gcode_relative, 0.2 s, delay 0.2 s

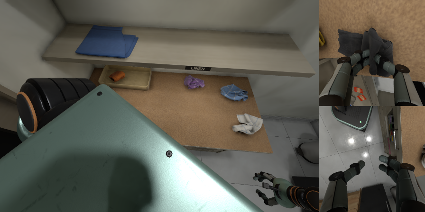R 340 -343 988, 4 10 -99, 91 41 7, 32, tips 0 -25 145, 12 24 147, -12 24 146. L 155 402 837, -11 32 -94, 31 -89 -34, 6, tips 0 13 144, 12 -10 147, -12 -9 147. Base. Head 40 62. Camera 100 41 1633, 36 30 -88, 64 -77 0

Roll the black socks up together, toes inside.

T1 G91 G1 X0.0 Y0.0 Z0.0 A0.0 B0.0 C0.0 S32.3
T2 G91 G1 X-0.4 Y1.1 Z6.4 A-3.6 B-0.9 C-0.9 S0.0
